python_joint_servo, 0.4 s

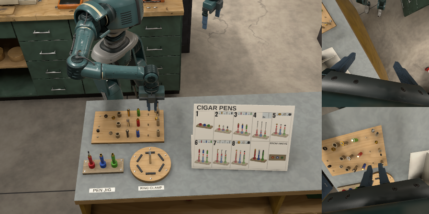R joints 93 60 -101 100 -90 82 -87, 463 -314 159, 0 -1 -100, 80 60 -1, 18. L joints 120 32 -101 87 -65 97 -126, 479 149 375, 0 0 -100, 0 100 0, 110. Torso joints 491. Base. Camera 1190 -1234 1441, -40 54 -74, 81 58 -1
right.servo_j([1.621, 1.045, -1.759, 1.743, -1.577, 1.429, -1.520])
right.gripper.move(0.018)
left.servo_j([2.097, 0.561, -1.769, 1.514, -1.135, 1.686, -2.206])
left.gripper.move(0.110)
torso.move(0.491)
base.move(0.000, 0.000, 0.000)

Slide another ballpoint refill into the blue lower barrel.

right.servo_j([1.578, 0.958, -1.776, 1.715, -1.600, 1.374, -1.455])
